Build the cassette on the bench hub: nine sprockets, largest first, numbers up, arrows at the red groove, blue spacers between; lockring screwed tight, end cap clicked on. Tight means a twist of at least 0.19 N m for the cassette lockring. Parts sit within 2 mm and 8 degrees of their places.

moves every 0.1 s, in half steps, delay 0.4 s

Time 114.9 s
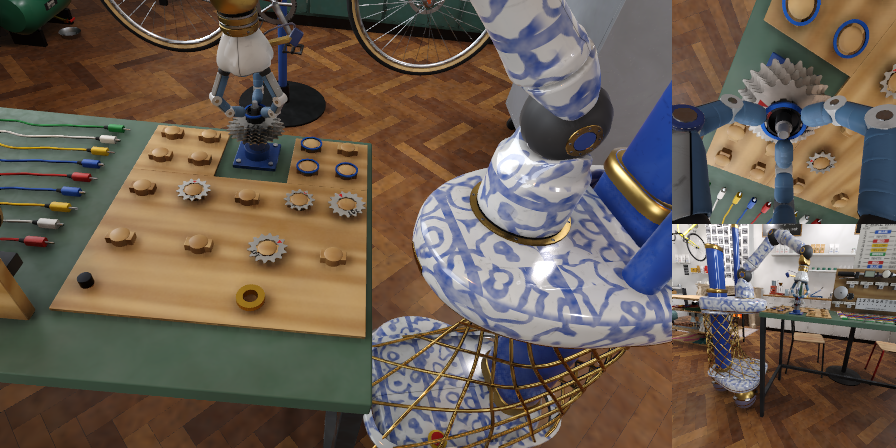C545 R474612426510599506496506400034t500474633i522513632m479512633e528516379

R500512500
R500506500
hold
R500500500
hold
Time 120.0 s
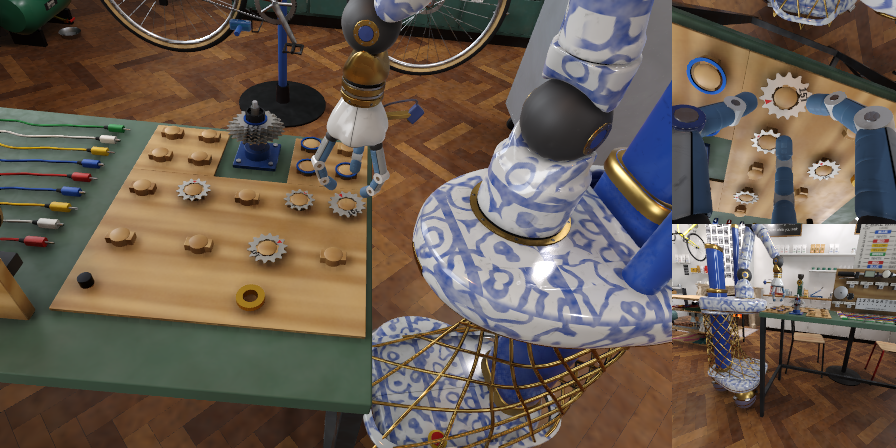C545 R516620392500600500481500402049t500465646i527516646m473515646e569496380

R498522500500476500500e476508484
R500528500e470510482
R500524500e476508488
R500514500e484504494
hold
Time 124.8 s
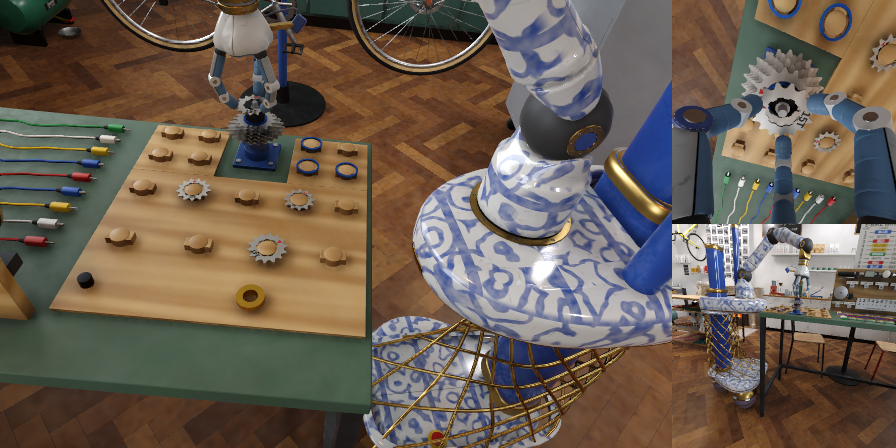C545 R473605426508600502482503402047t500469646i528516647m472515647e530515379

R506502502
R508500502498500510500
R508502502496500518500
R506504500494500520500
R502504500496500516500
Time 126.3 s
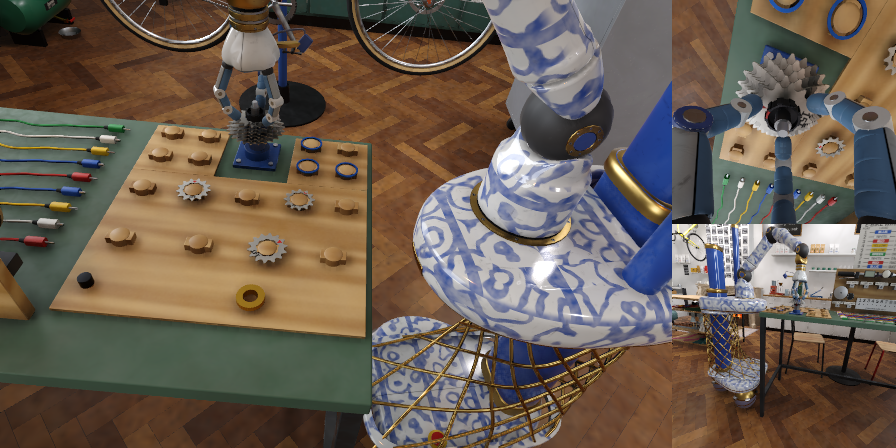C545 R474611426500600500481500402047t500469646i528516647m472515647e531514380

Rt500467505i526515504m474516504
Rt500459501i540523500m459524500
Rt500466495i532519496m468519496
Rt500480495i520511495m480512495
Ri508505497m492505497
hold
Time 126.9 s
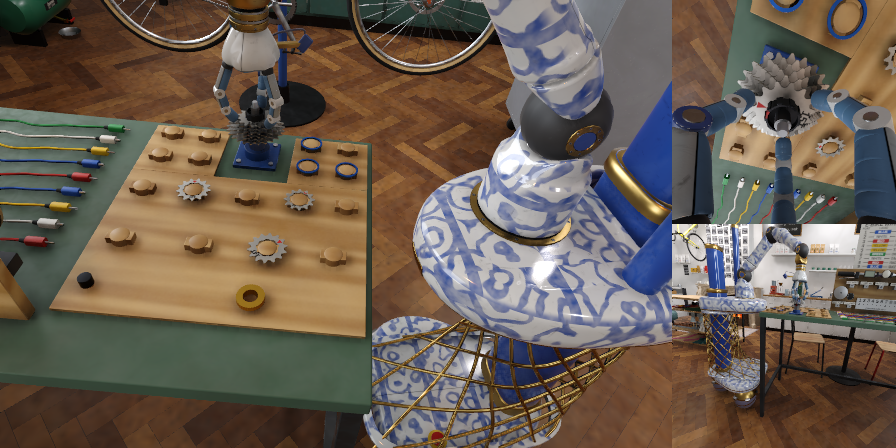C545 R474611426500600500481500402073t500453651i538522651m462521651e531514380

hold
R504478500t500501500i499499500m501500500
R512458496498498500500t500513500i494496500m506497500
R536452490498488502500i489494500m510494500
R562458484500474500500t500510500i490494500m510494500e568456492
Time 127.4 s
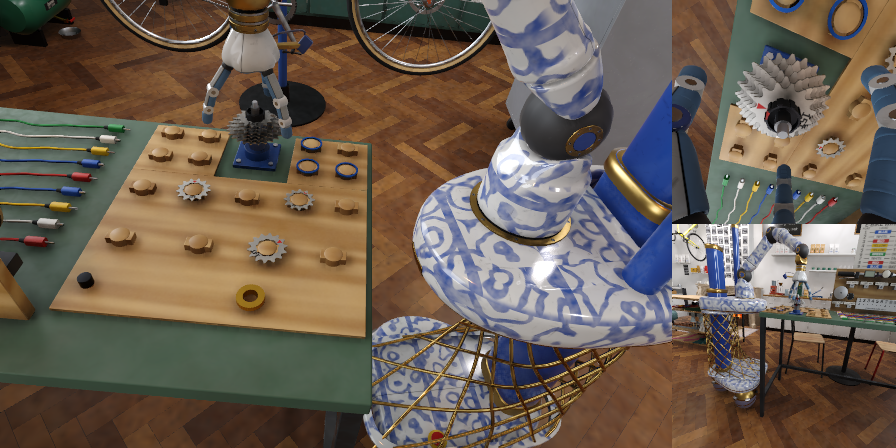C545 R474612426500600500481500402142t500419647i570541647m430541647e531514380

R584474478502462500500t500506500i490495500m509494500e582454494
R596494476502452498500t500505500i490494500m510494500e588456504
R600510476500446498500t500505500i490494500m510494500e588462512
R596520476500446498500t500505500i490494500m510495500
R592534478500450498500t500507500i490494500m510495500
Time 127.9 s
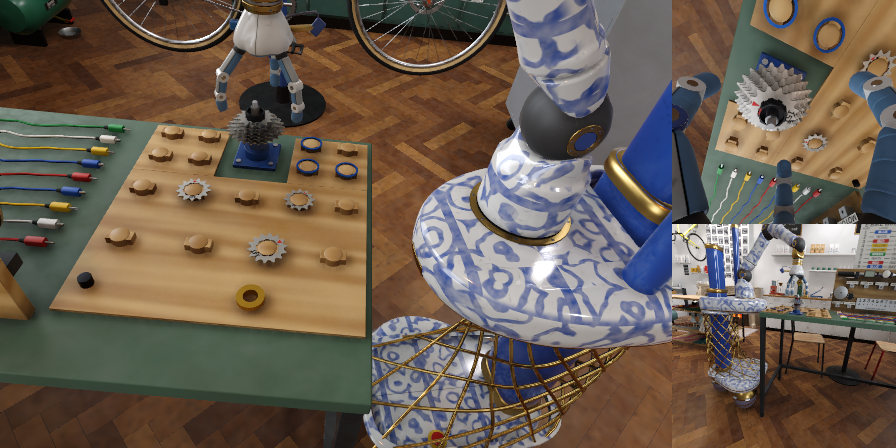C545 R479604424499600499487499401126t500430647i562536647m438536647e541507380

R584548480500458498500t500508500i490494500m510494500
R566564484500474498500t500508500i490494496m510494498
R546570488500488498500t500508499i490494491m510494493
R526562494t500508500i489494488m510494489
R512544498t500509499i496498494m509495488
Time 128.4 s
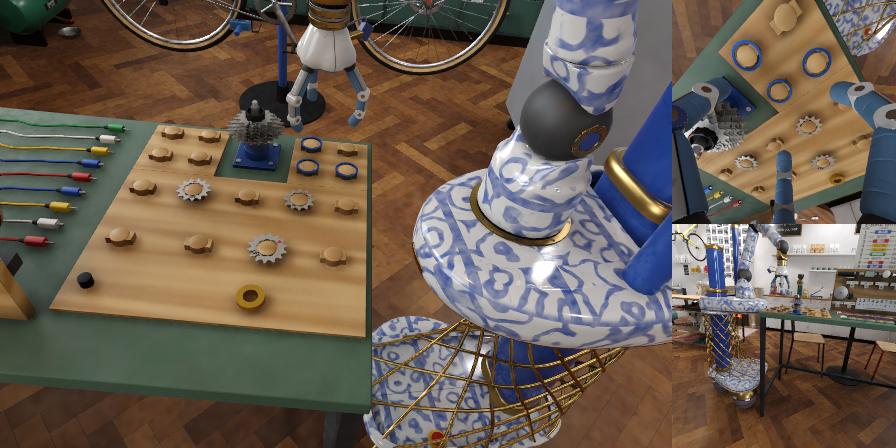C545 R506606418499600500535500406095t500440647i545526647m454527647e564498383

R504524498t500511493i496498494m504498494
Rt500512489m502499496
Rt500511488
Rt500507498i497498498m504498498
Rt500498501i499500500m501500500
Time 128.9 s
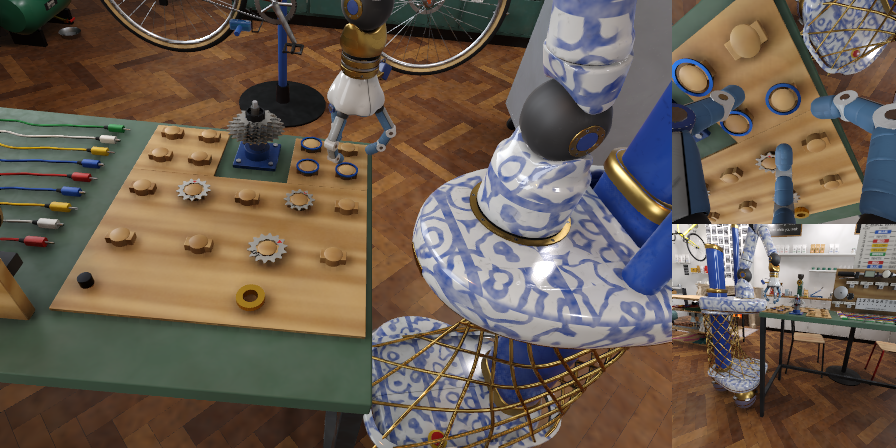C545 R517622415500600500547500412061t500453647i530517636m470517636e561498383

Rt500500498
R500504500t500501498i499499500m501499500
R498518500t500500499i501500500m499500500
R496532500t500501498
R498542498t500501498
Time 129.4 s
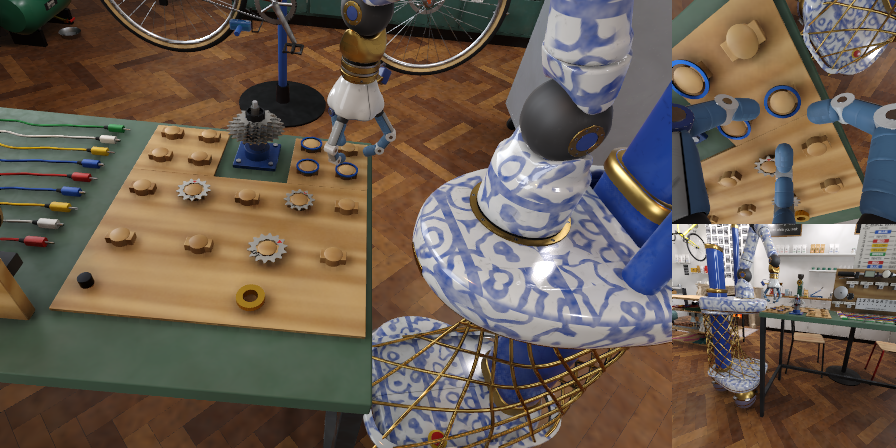C545 R517623415500600500547500412046t500467637i526515632m474515632e560499383

R500540500
R500526500
R500514500
hold
hold
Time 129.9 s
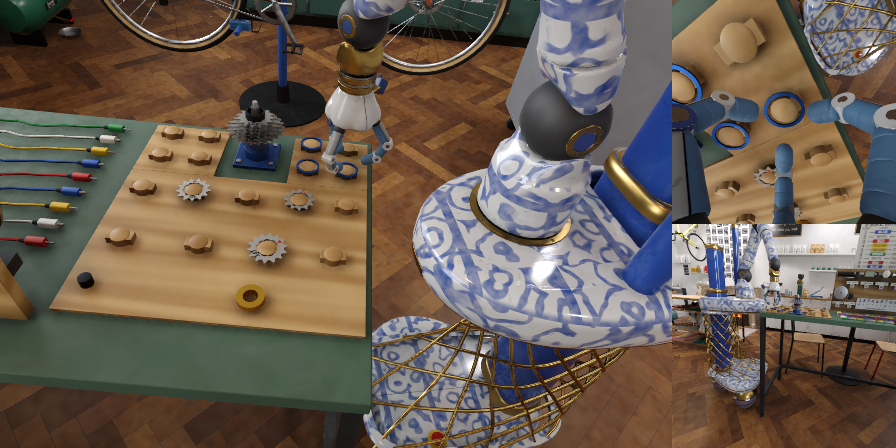C545 R516628415500600500547500412047t500468634i527515632m473516632e553501383

hold
Rt500504500i496498500m504498500e504498508
Rt500509500i491495500m509495500
Rt500500499i499499499m501499499
Rt500504498i495497498m505497498
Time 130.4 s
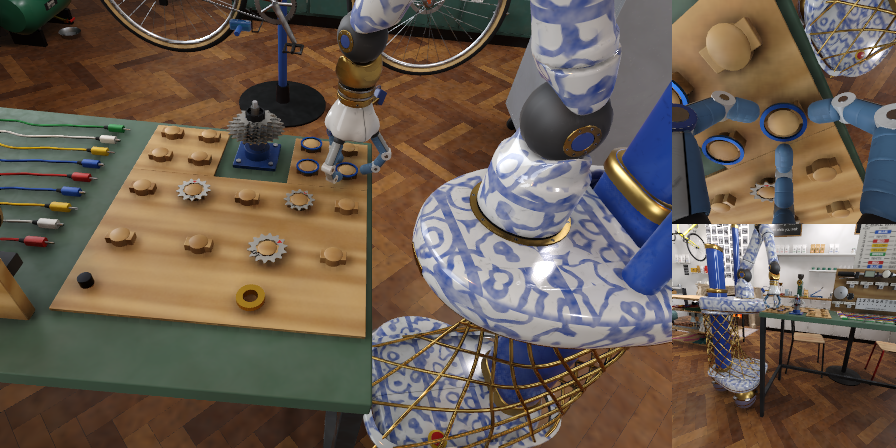C545 R516633415500600500547500412047t500468633i527516633m473516632e550502384

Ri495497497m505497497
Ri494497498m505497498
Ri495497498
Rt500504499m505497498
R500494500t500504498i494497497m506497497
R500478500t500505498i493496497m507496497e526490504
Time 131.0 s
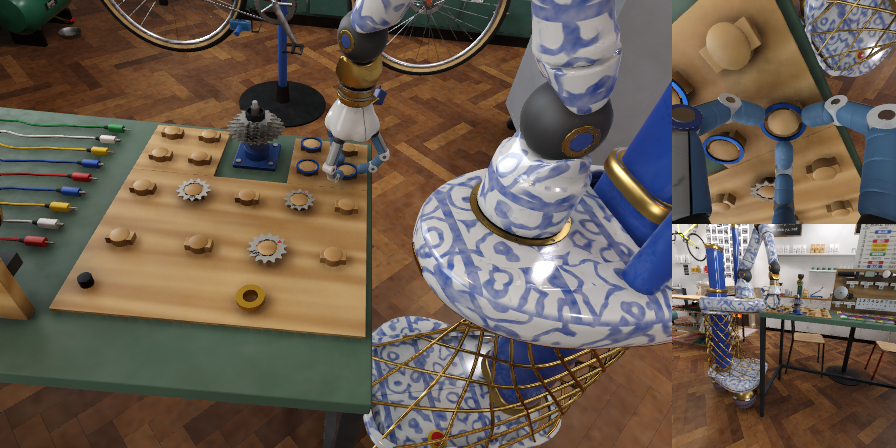C545 R516633415500600500547500412036t500473632i522513632m478513632e550502385

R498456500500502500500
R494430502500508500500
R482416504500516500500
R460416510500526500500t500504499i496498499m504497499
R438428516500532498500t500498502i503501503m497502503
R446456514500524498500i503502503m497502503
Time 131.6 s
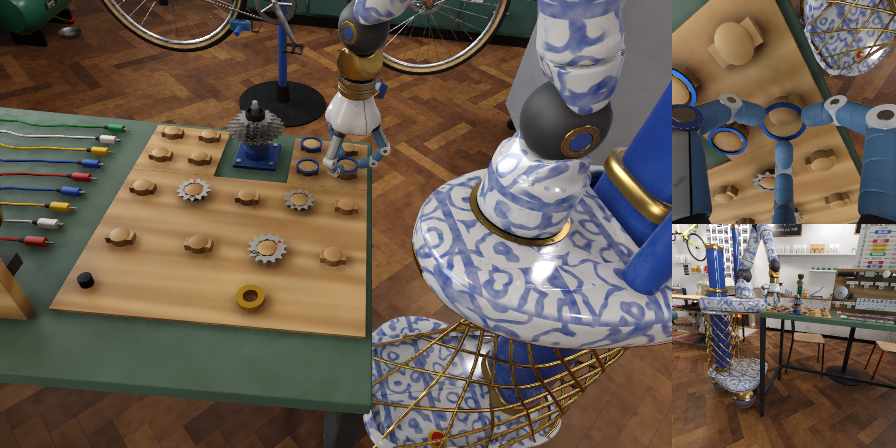C545 R516628415500600500546500411036t500473632i522513632m478513632e556500385

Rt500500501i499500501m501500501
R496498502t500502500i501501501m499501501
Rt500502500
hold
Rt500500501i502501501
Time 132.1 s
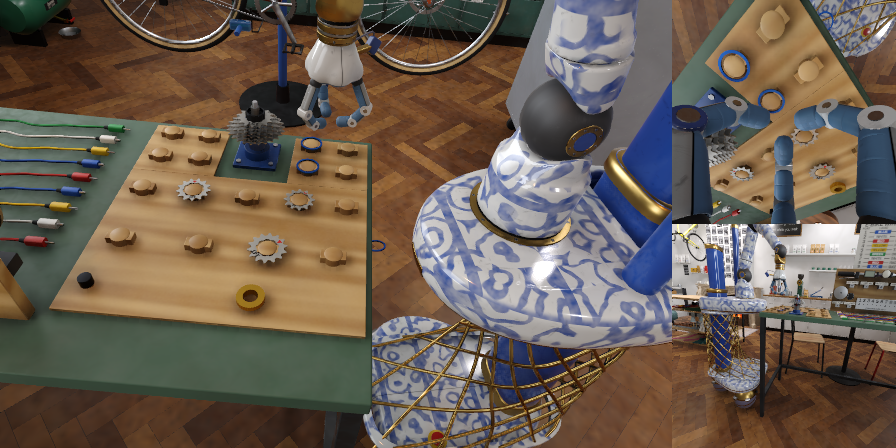C545 R506609417500600500527500404026t500477632i517510631m483510631e563498384

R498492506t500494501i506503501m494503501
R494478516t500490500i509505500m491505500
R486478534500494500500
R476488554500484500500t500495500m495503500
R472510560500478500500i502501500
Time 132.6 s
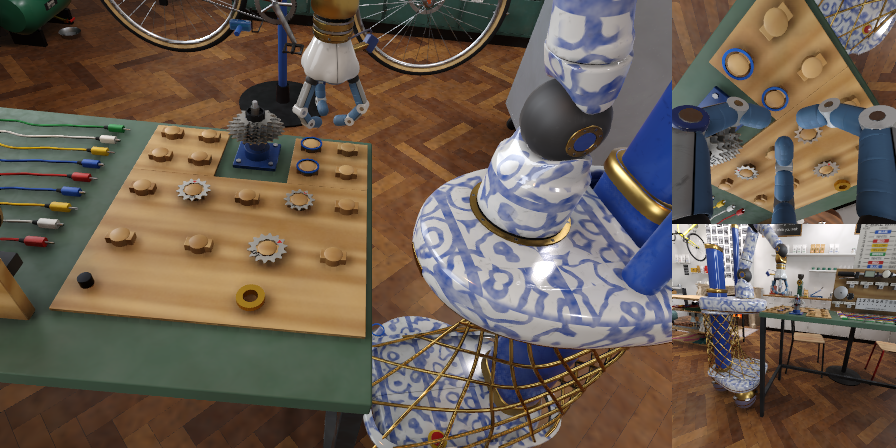C545 R505609418500600500526500404026t500479632i518511632m482511632e562498384

R476532552500476500500
R486552536500480500500
R492566522500484502500
R496564510
R500550502502496502500
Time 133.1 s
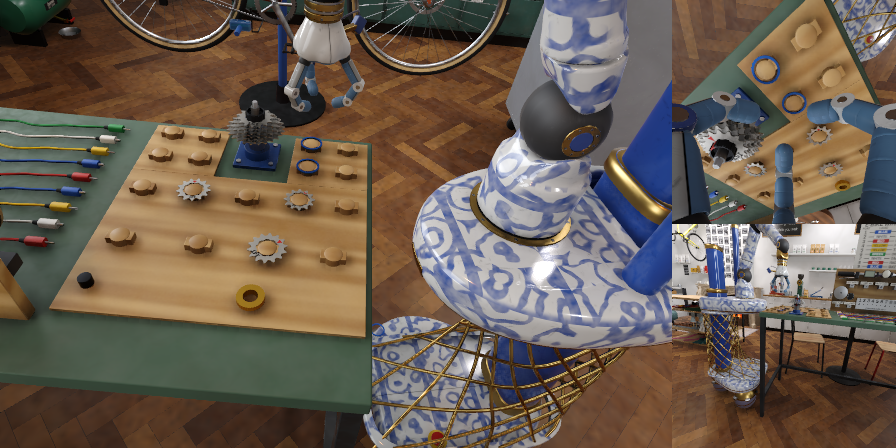C545 R501606428500600500536500407047t500468633i527516632m473516632e556500386

R500528500
R500510500
hold
hold
R502514500e498502512
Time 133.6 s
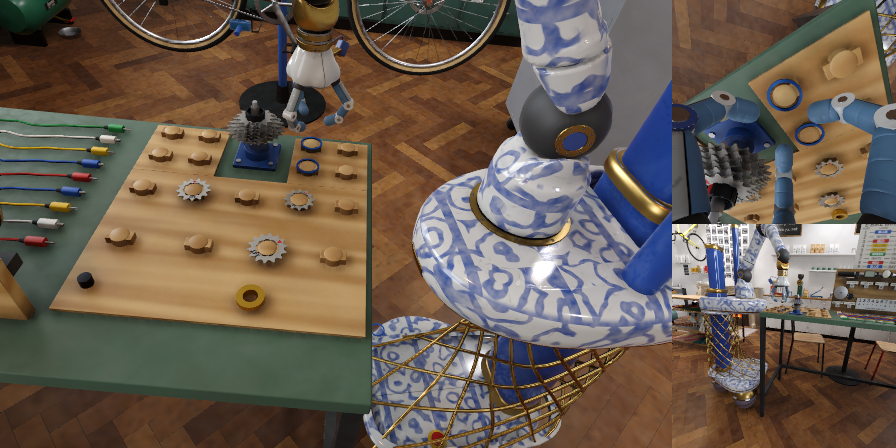C545 R499621433500600500547500412047t500468633i527516632m473516633e544506391

R504530500e492508522
R504540502e488512526
R502540502e486514526
R500530500e490510522
R500518500e494506516
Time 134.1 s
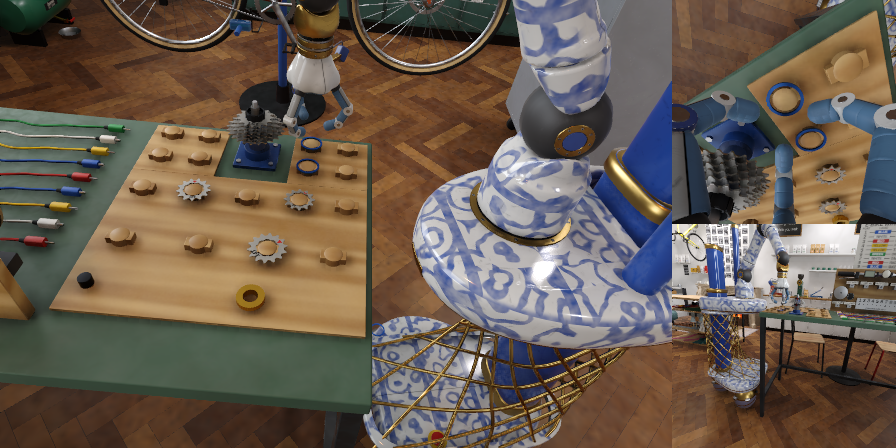C545 R499624433500600500547500412047t500468633i527516632m473516633e543506392

hold
hold
R500500498
hold
Rt500502500i498499500m502499500
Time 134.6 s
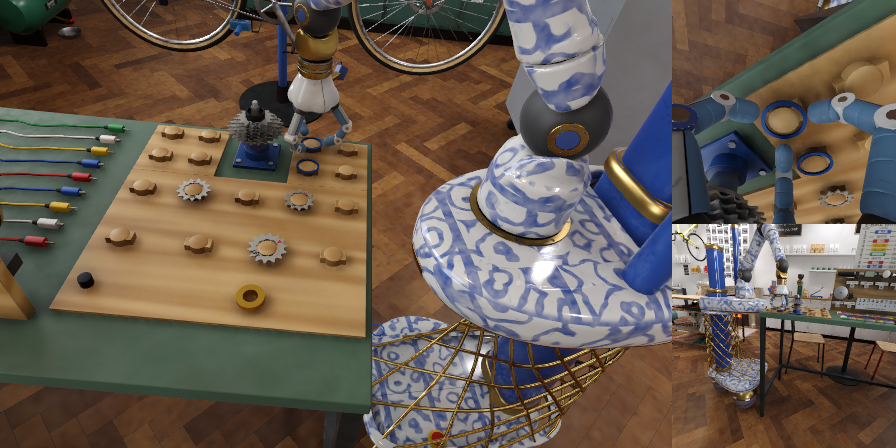C545 R499632433500600500547500412047t500468633i527516632m473516633e540509397

Rt500508500i493496500m507496500
Rt500502500i498499500m502499500
Rt500503498i495497498m505497498e504500508
Rt500503498i495497498m505497498
Rt500504499i494497498m506497498
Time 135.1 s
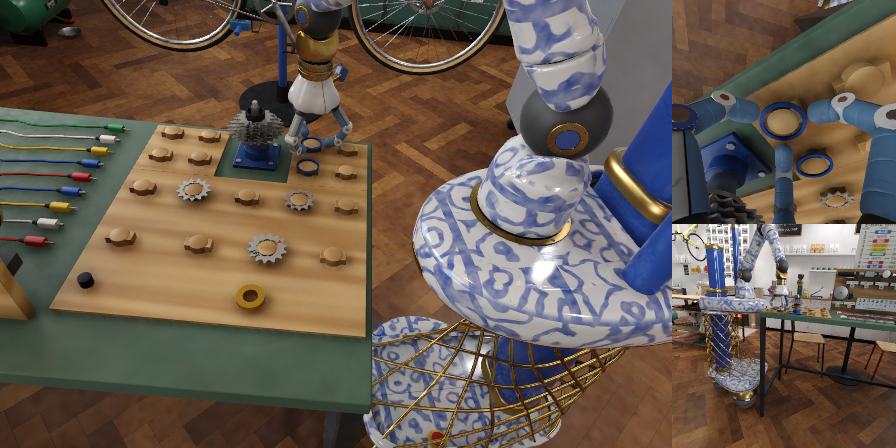C545 R499633433500600500547500412046t500469633i527515632m473516633e540509398

R500498500t500504499
R500484500m506497497
R500466500500502500500t500504498i495497497
R498442500500510500500m506496497
R494426500500520500500i494496497
